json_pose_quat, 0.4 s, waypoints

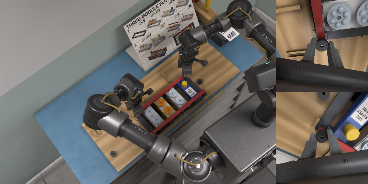R 514 -88 80, 0 0 -100, -78 62 0, 25. L 490 241 79, 0 0 -100, -96 29 0, 25. Base. Camera -57 468 1499, 40 -18 -90, -57 -82 -9
{"right": {"position": [0.514, -0.088, 0.080], "rotation": [0.000, -0.433, 0.901, -0.002], "gripper": 0.025}, "left": {"position": [0.490, 0.241, 0.079], "rotation": [0.000, 0.597, -0.802, -0.001], "gripper": 0.025}, "base": [0.000, 0.000, 0.000]}

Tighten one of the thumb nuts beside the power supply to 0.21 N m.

{"right": {"position": [0.513, -0.088, 0.081], "rotation": [0.000, -0.423, 0.906, 0.000], "gripper": 0.038}, "left": {"rotation": [0.001, 0.586, -0.810, -0.001], "gripper": 0.038}}
